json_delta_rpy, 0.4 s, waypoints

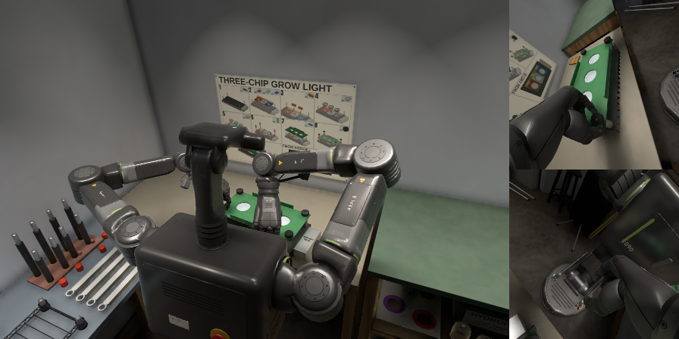R 284 -41 173, 0 0 -100, -95 -32 0, 20, tips 14 22 124, 15 71 125, 7 43 74, -10 40 66, -21 39 60. L 449 235 99, 0 0 -100, -37 93 0, 13, tips 16 -27 124, 16 -65 125, 6 -44 65, -10 -42 58, -22 -41 52. Base. Camera -393 -325 896, 76 37 -54, 39 -92 -7

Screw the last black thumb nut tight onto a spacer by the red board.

{"right": {"position": {"x": 0.0, "y": -0.1, "z": 0.0}, "thumb": {"thumb_x": -0.3, "thumb_y": -0.8, "thumb_z": 0.0}, "index": {"index_x": -0.1, "index_y": 0.3, "index_z": -0.2}, "middle": {"middle_x": 0.0, "middle_y": 0.5, "middle_z": -0.6}, "ring": {"ring_x": -0.1, "ring_y": 0.0, "ring_z": -0.3}, "little": {"little_x": 0.4, "little_y": 0.1, "little_z": -0.3}}, "left": {"position": {"x": -0.6, "y": 0.0, "z": -0.6}, "rotation": {"roll": -0.1, "pitch": 0.1, "yaw": -14.6}, "grip": 0.00, "thumb": {"thumb_x": 3.6, "thumb_y": -41.8, "thumb_z": -19.7}, "index": {"index_x": 8.0, "index_y": 40.9, "index_z": -22.6}, "middle": {"middle_x": 0.0, "middle_y": -0.5, "middle_z": -1.2}, "ring": {"ring_x": 0.0, "ring_y": -0.4, "ring_z": -1.1}, "little": {"little_x": 0.8, "little_y": -0.5, "little_z": -0.1}}, "base": {"forward": -0.1, "left": 0.0, "turn_left": 0.0}}
